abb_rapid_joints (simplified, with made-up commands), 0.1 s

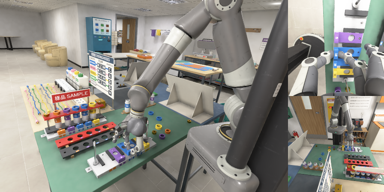R joints -56 21 5 130 -4 28 31, 252 378 860, -1 10 -99, 94 34 3, 9, tips 0 -17 175, 30 95 176, 0 15 178, -30 94 176. Torso joints 725. Base. Camera -275 549 1347, 86 -35 -37, -35 -94 8
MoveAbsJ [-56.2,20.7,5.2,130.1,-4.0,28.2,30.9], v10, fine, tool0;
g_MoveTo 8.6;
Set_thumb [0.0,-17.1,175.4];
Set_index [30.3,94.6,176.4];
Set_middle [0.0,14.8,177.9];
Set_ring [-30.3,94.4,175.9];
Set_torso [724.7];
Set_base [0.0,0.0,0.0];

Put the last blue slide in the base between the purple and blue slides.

MoveAbsJ [-55.2,21.2,5.8,130.3,-3.0,27.3,30.2], v40, fine, tool0;
g_MoveTo 0.0;
Set_thumb [0.0,-7.4,171.8];
Set_index [30.3,94.5,176.4];
Set_middle [0.0,-0.1,171.7];
Set_ring [-30.3,94.5,175.8];
